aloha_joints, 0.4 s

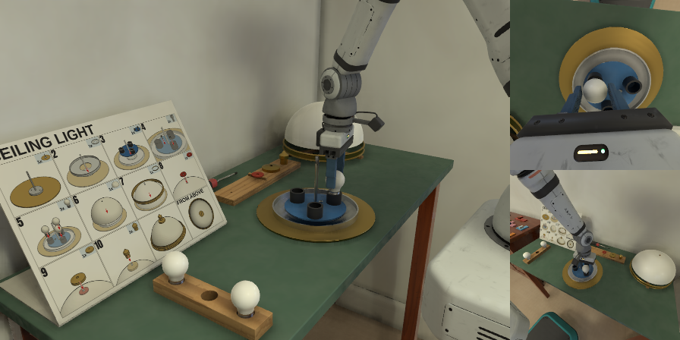R joints 17 34 118 0 27 -31, 503 -134 81, 0 0 -100, -25 97 0, 49. Torso joints 516. Base. Camera -10 744 497, 61 -70 -37, -76 -65 -1
[0.294, 0.601, 2.060, 0.000, 0.477, -0.547, 0.45, 0.516, 0.000, 0.000, 0.000]

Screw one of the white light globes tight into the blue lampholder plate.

[0.295, 0.599, 2.064, 0.003, 0.470, -1.464, 0.45, 0.516, 0.000, 0.000, 0.000]
